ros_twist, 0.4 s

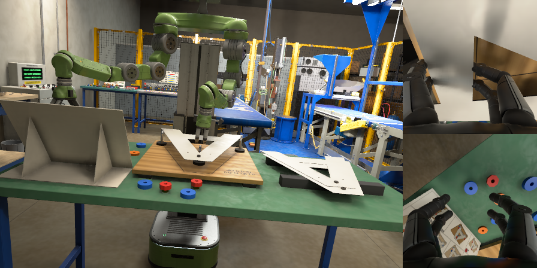R 483 -563 159, 0 0 -100, -86 51 0, 72, tips 18 -44 147, 18 44 147, -18 44 147, -18 -44 147. L 404 51 85, -19 -7 -98, 98 -4 -19, 66, tips 19 -1 138, 18 -83 142, -18 -81 143, -18 -2 139. Base. Camera 1656 54 402, -98 0 -21, -2 100 8

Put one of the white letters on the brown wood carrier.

right_twist: {linear: {x: 0.000, y: 0.000, z: 0.000}, angular: {x: 0.00, y: 0.00, z: 0.00}}
right_gripper: {position: 0.072}
right_thumb: {thumb_x: 0.000, thumb_y: 0.000, thumb_z: 0.000}
right_index: {index_x: 0.000, index_y: 0.000, index_z: 0.000}
right_middle: {middle_x: 0.000, middle_y: 0.000, middle_z: 0.000}
right_ring: {ring_x: 0.000, ring_y: 0.000, ring_z: 0.000}
left_twist: {linear: {x: -0.008, y: 0.001, z: -0.026}, angular: {x: 0.00, y: 0.00, z: 0.00}}
left_gripper: {position: 0.051}
left_thumb: {thumb_x: 0.000, thumb_y: 0.000, thumb_z: 0.000}
left_index: {index_x: 0.000, index_y: 0.000, index_z: 0.000}
left_middle: {middle_x: 0.000, middle_y: 0.000, middle_z: 0.000}
left_ring: {ring_x: 0.000, ring_y: 0.000, ring_z: 0.000}
cmd_vel: {linear: {x: 0.000, y: 0.000}, angular: {z: 0.000}}
